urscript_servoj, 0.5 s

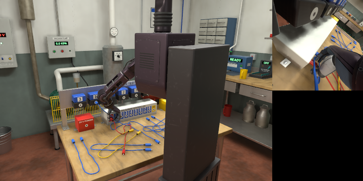R joints 73 8 -129 55 -102 70 -16, 536 -130 874, 17 11 -98, -18 -97 -14, 28, tips 13 19 104, 17 60 105, 3 60 105, -11 60 102, -23 62 92. Torso joints 832. Base. Camera -406 584 1414, 68 -67 -28, -70 -71 0
servoj([1.2713, 0.1347, -2.2485, 0.9513, -1.7751, 1.2285, -0.2754])
rq_move(165)
set_thumb([0.013, 0.019, 0.104])
set_index([0.017, 0.060, 0.105])
set_middle([0.003, 0.060, 0.105])
set_ring([-0.011, 0.060, 0.102])
set_little([-0.023, 0.062, 0.092])
set_torso([0.832])
set_base([0.000, 0.000, 0.0000])

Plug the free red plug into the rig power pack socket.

servoj([1.4939, 0.2544, -2.2927, 1.4928, -1.7828, 1.3189, 0.0167])
set_middle([0.004, 0.060, 0.105])
set_torso([0.834])
set_base([0.000, 0.000, -0.0001])
